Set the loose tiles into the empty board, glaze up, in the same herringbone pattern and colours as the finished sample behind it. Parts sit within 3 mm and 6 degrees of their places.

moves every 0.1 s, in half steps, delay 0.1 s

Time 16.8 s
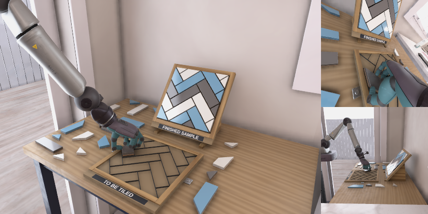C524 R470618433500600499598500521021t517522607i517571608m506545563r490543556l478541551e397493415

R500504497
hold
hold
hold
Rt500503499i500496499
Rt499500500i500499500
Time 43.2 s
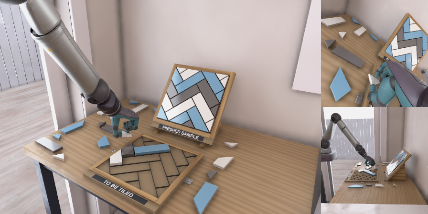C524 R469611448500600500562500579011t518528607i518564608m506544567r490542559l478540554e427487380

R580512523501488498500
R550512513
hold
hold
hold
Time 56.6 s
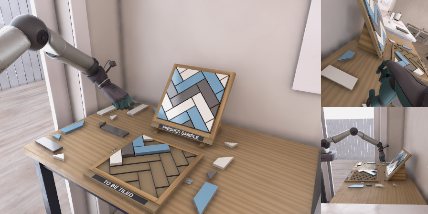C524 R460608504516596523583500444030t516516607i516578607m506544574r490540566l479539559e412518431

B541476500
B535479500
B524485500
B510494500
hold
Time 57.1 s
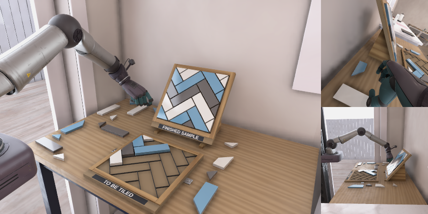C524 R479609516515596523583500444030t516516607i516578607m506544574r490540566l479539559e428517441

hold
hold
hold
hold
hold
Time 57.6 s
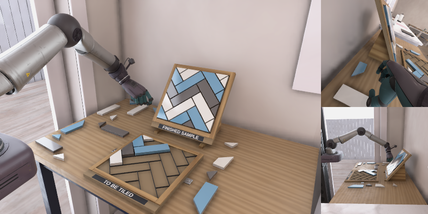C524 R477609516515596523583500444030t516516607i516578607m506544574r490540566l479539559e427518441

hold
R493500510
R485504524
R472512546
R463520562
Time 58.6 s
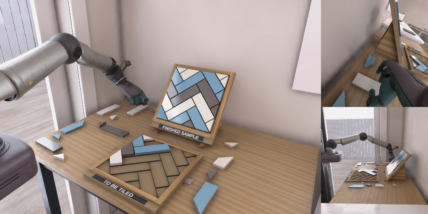C524 R471615528515596523583500444030t516516607i516578607m506544574r490540566l479539559e422533448

hold
R500498497
hold
R500502497
R501512496
R501522496
R501528496
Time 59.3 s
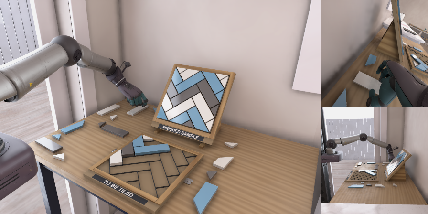C524 R471616528515596523583500444030t516516607i516578607m506544574r490540566l479539559e422534449

R500528497
R500524497
hold
R501508498
hold
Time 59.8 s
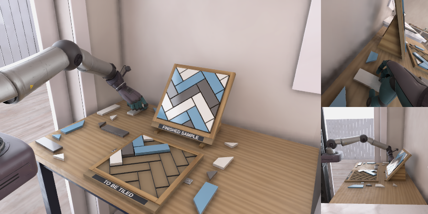C524 R471621528515596523583500444030t516516607i516578607m506544574r490540566l479539559e422538449

hold
R500498497
hold
Rt501504499i501495500
Rt501505499
Ri501495500
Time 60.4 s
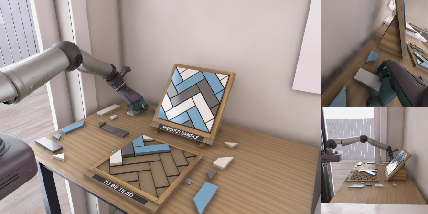C524 R471622528515596523583500444027t516518607i516576607m506544574r490540566l479539559e422539449

Rt500504500i500495500
Ri500495500
Ri500495500
Rt500498500i500499500
Rt500501499i500497499m500500499r500500499l500500499
Rt500503499m500500497r500500497l500500497
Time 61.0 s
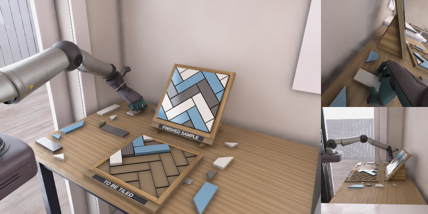C524 R471622528515596523583500444021t516520606i517570608m506544574r490540566l479539559e422538449

hold
Rt500505499i501495499m500500497r500500497
R502492497i501494498m500500497r500501497l501501498
R502482497t500506499i501493498m500500497l501501498
R501466496t500507498i501492497m500500497r500501497l501501498
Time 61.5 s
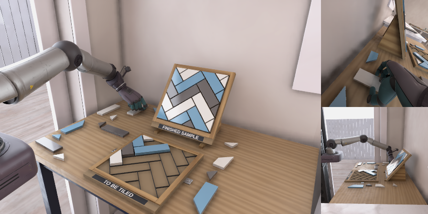C524 R471621528515596523583500444020t517522607i517570608m507544569r490541561l479540555e422538449

R500450493i501491497m500500497l500500498
R499430487t501508497m500500497r500501497l500500498
R501416478500504500500
R503404458500508500500t501509497m500501498r500501498l500501498e503410472
R504404432500512500500
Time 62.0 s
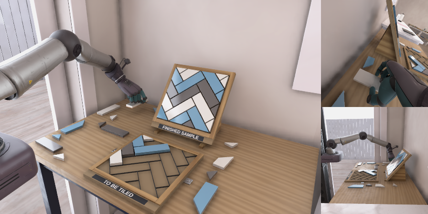C524 R471608525516596523582500443020t517521607i517570608m507544565r490542557l478541552e423526446

R503414399500518500500
R504432370500524500500m500500499r500501499
R507456350500528500500
R506476340500530500500
R507490335500532500500e503412431
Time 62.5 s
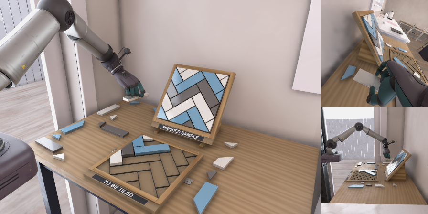C524 R472596504519596521574500432021t517522607i517570608m507545563r490543556l478542551e424506436

R507496333500532500500
R507498333499532502500
R507498333497532500500
R507498333497532500500
R507500333498532499500
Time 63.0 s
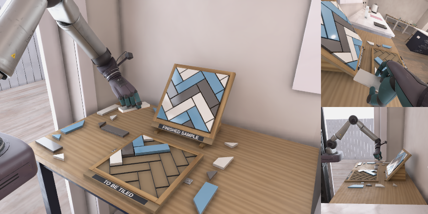C524 R473595471523596517557500418021t517522607i517570608m507545563r490543556l478542551e425489421

R506500334500532500500
R506500334500532500500
R504502336500532500500
R506508337500530500500
R505524341500530500500
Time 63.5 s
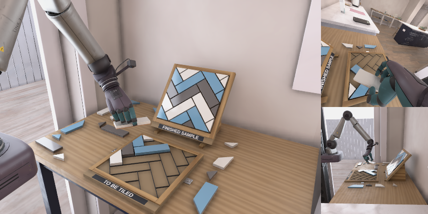C524 R474595438527596512538500408021t517522607i517570608m507545563r490543556l478542551e424479408

R505542349500528500500e508494479
R504568375499524502500
R503582406499518502500
R502580442
R501564468498506499500
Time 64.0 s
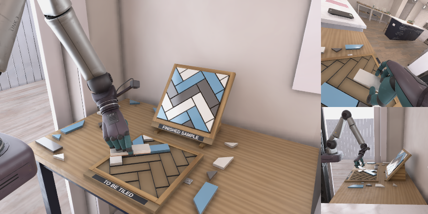C524 R475607412528596507522501402021t517522607i517570608m507545563r490543556l478542551e427478404

R498538486
R497518493
hold
hold
hold
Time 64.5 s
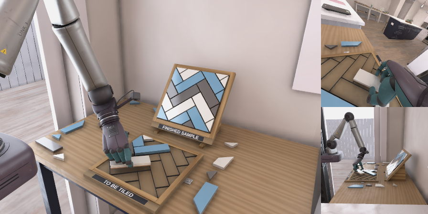C524 R475613410529596506520500402020t517522607i517570608m507545563r490543556l478542551e431483409

R497506498
R495512497501502498500
R495518497
R498522496
R500520497
R501516498t499509497i502490497l500500499
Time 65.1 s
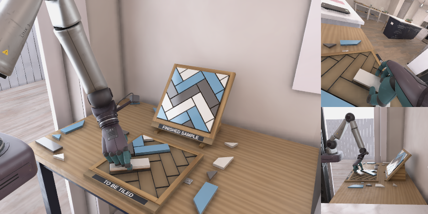C524 R475616409530595506520500402020t517522607i517570608m507545563r490543556l478542551e432485411

hold
hold
hold
R500502497t500507497i501493497
Rt500502499i500497499
Rt500499500i500501500
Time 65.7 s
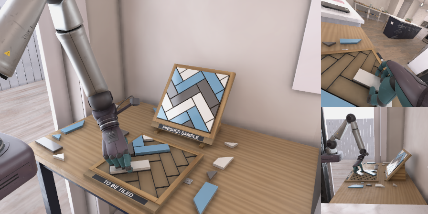C524 R475618410530595506519500402021t517522607i517570608m507545563r490543556l478542551e433487413

R500500497t500496500i500503500
Rt499495500i500506500
Rt499494500i499508499m500499505r500499502l501498502
Rt499497500i499505499m500500506r500498506l501498505
Rt500499500m500500506r500499505
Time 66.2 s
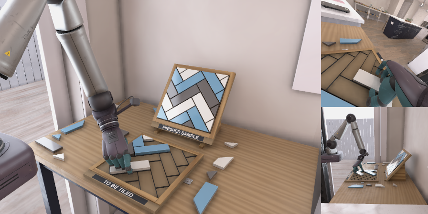C524 R475618409530595506520500402030t516515607i516578608m507544567r490541558l479540553e433487413

Rm500500506r500499503
Rm500499505r500500502l500500503
R500496500r500500502l500500503
R503486500r500500502
R510474500502498501500r500500502l500500502
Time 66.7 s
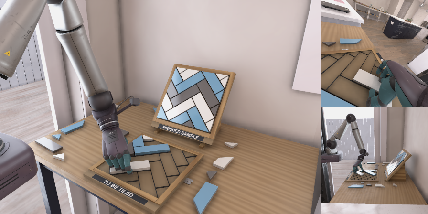C524 R475618410530595506520500402030t516515607i516578607m507543574r490541563l478539558e433487413

R536466501499490504500r500500502
R569462507499482509500
R608468514496472512500r500499502
R638476517495464514500
R656486519494458515500
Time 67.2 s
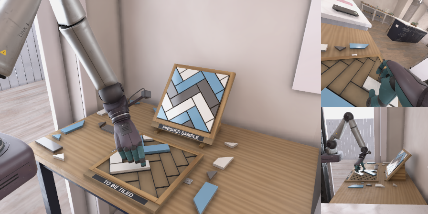C524 R487612411524597508530500405030t516515607i516578607m507543574r490540566l478539559e434484407

R665492520494456515500
R667494521491456516500
R667496521490454515500
R667498521490454515500
R666502523490454515500
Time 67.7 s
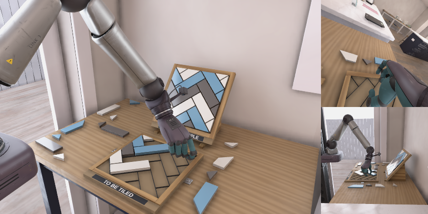C524 R519611416510599507557500418030t516515607i516578607m507543574r490540566l478539559e448491400

R655510520489458512500e575586485
R639516519490462510500
R603522515491472506500
R568524512495482504500
R534520507497490500500
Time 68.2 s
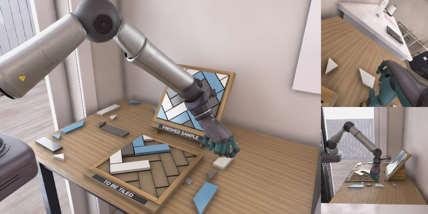C524 R548614419500600501577501436030t516515607i516578607m507543574r490540566l478539559e465510396

hold
hold
hold
hold
hold
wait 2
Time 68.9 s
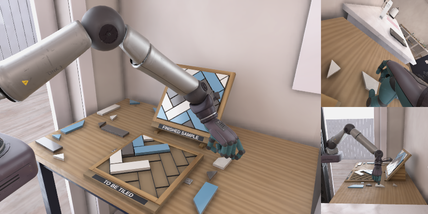C524 R550616420500600500578500438030t516515607i516578607m507543574r490540566l478539559e466512397

R496498499
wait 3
R497512500
R497526500
R497532500
R498528499
R498516499
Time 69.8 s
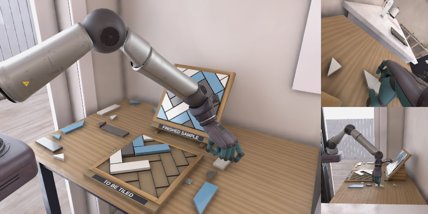C524 R550619420500600500578500438030t516515607i516578607m507543574r490540566l478539559e466514397

R498508499
hold
hold
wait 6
Rt500504499i500495500
hold
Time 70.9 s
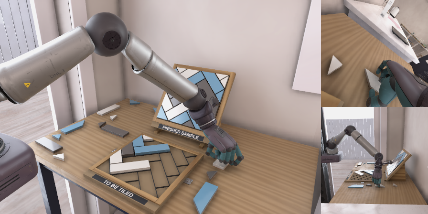C524 R550621420500600500578500438030t516515607i516578607m507543574r490540566l478539559e467515398

Ri500495500
Rt501504500i501495500
Rt501504500i501495500
Ri501495500
R498498499t500498500i500499500
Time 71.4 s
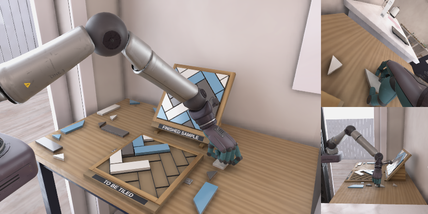C524 R550621420500600500578500438020t517521606i517570608m507543574r490540566l478539559e467515398

Rt499501499i500498499r500500499
Rt500504499i501496498m500500497r500500497l501500498
Rt500505499i501495498
R498496499i501494498m500500497r500500497l501501497
R498492499t501506498i501492498m500500497r500500497
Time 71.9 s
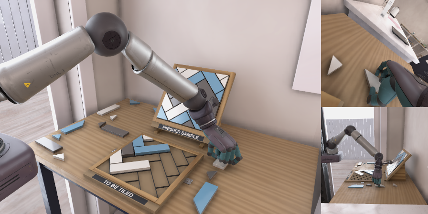C524 R550621420500600500578500438020t517521607i517570608m507543571r490540564l479539557e467515398

R498484499m500500497r500500497l500500498
R497474498t500506498m500500497r500500497l500500498
R490466500500502500500i501492497m500500497r500500497l500500498
R482460504500504500500
R470458511500510500500m500500497r500501497l500501498
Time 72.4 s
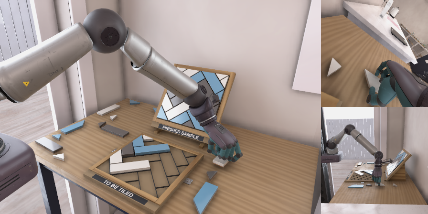C524 R550618420500600500578500437020t517521607i517570608m507543567r491540559l479540554e466513397

R454462519500514500500
R438468525500520500500
R423474531500524500500m500501498r499501499l500501498
R411480535501530498500e462468536
R400486539500534500500e460472543
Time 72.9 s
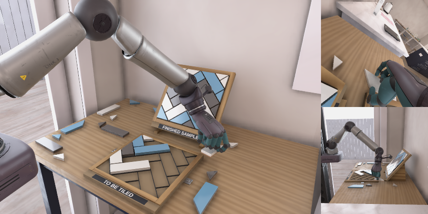C524 R538611426500600501568500427020t517521607i517570608m507544563r490541557l478542551e460505401

R390490544500538500500m500501500r500502499
R379494549500540500500
R370496552500544500500
R362500556500546500500
R360504555500546500500
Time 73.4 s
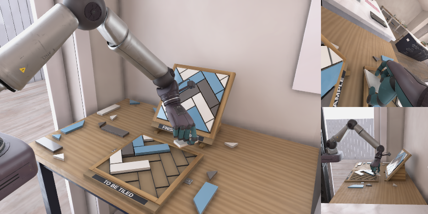C524 R516610435501600501548500412021t517521607i517570608m507545563r490543556l478542551e453502408

R367506555500544500500
R387510545500538500500e469504539
R418514532500528500500
R447514519499518502500
R474510509
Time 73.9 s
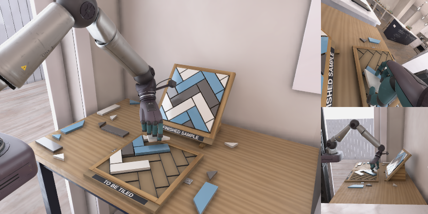C524 R494612444502600501523500403021t517521607i517570608m507545563r490543556l478542551e447501416

hold
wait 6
R500500497
hold
hold
R500508497501500498500
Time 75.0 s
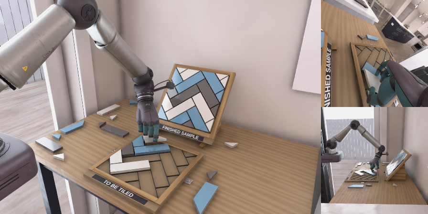C524 R492613445501600500520500402021t517521607i517570608m507545563r490543556l478542551e446502417

R500518497502502497500
R500522497
R498522499
R500514500
hold
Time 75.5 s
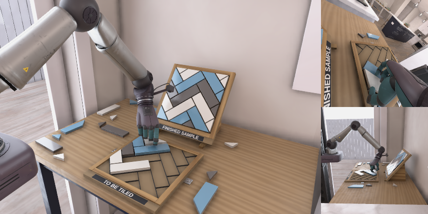C524 R492617445502600501519501402021t517521607i517570608m507545563r490543556l478542551e447504418

hold
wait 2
Rt500503499i501496499
Rt501500500i500499500
Rt500498500i500502500
Rt497495500i499505500
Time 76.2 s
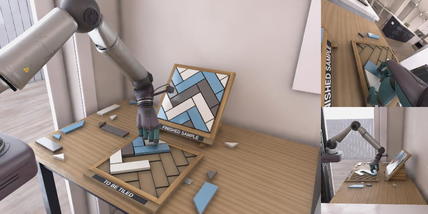C524 R492617445503600501519501402021t517521607i517570609m507545563r490543556l478542551e447504418

Rt498493501i499509500m500499503r500499502l500499501
Rt499496500i499507499m500499507r500497503l501498505
Rm500498507r500498506l500499504
Rt500501499m500500506r500499504l501498504
Rm500500505l500499504
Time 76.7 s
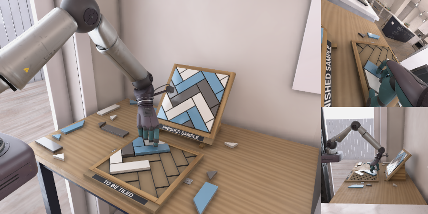C524 R492617445503600501519501402031t516515608i516578608m507544569r490540559l478540554e447504418

Ri500499500r500500502l501499504
R501494496r500500502l500500503
R503482492500498500500r500500502
R512472477500492500500r500500502l500500501
R525466454500484500500r500500502
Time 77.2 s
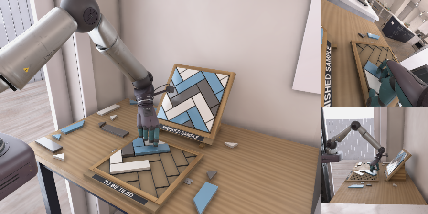C524 R492616445503600501520501402029t516516607i516578608m507544574r490540564l478539559e447503417

R543468423500474500500r500500502
R560474395500464500500
R572482375499456502500
R578490364499452502500
R580494361499450502500e507462429
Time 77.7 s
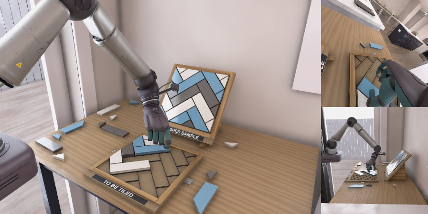C524 R501611430502600501537501407029t516516607i516578608m507544574r490540566l478539559e448495408

R580496361499450502500
R581498359497448500500
R580502358498448499500
R576506363498452499500
R570512375500456500500
